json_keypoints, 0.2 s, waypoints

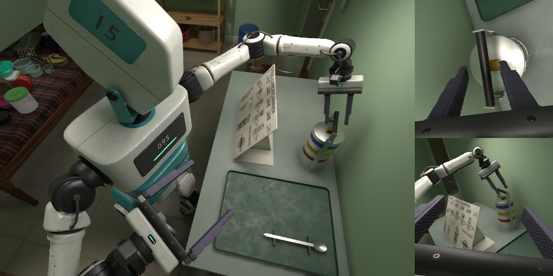R 345 -63 1275, 20 98 -7, 91 -21 -35, 128. L 548 495 1105, 36 -16 -92, -93 -17 -34, 52. Base. Camera 470 -227 1732, -36 49 -79, 83 56 -3
{"right": {"points": [321.6, -180.5, 1283.1, 277.9, -47.6, 1300.7, 412.9, -78.7, 1248.6]}, "left": {"points": [504.6, 514.4, 1215.2, 514.6, 489.5, 1092.9, 581.2, 501.5, 1117.0]}, "base": [0.0, 0.0, 0.000]}

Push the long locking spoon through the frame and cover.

{"right": {"points": [321.5, -180.7, 1283.0, 277.8, -47.8, 1300.7, 412.8, -79.0, 1248.5]}, "left": {"points": [506.0, 508.3, 1250.0, 516.4, 483.6, 1127.7, 582.8, 496.7, 1151.8]}}
